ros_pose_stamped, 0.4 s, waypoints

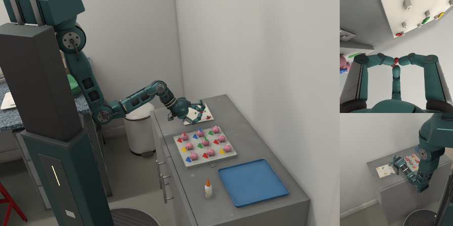R 421 -348 76, 66 -61 -45, 65 14 75, 12, tips 0 -14 137, 12 7 136, -12 7 136. Base. Camera -816 -923 943, 72 44 -53, 46 -88 -11
pose: {position: {x: 0.4209, y: -0.3479, z: 0.0759}, orientation: {x: 0.652, y: 0.548, z: 0.066, w: 0.520}}
gripper: {position: 0.0120}
thumb: {thumb_x: 0.0000, thumb_y: -0.0143, thumb_z: 0.1366}
index: {index_x: 0.0123, index_y: 0.0071, index_z: 0.1364}
middle: {middle_x: -0.0124, middle_y: 0.0071, middle_z: 0.1362}
base: {forward: 0.0000, left: 0.0000, turn_left: 0.000}

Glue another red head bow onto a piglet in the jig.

pose: {position: {x: 0.3956, y: -0.3779, z: 0.0799}, orientation: {x: 0.792, y: 0.206, z: 0.109, w: 0.564}}
gripper: {position: 0.0000}
thumb: {thumb_x: 0.0000, thumb_y: -0.0124, thumb_z: 0.1349}
index: {index_x: 0.0104, index_y: 0.0052, index_z: 0.1352}
middle: {middle_x: -0.0105, middle_y: 0.0052, middle_z: 0.1353}
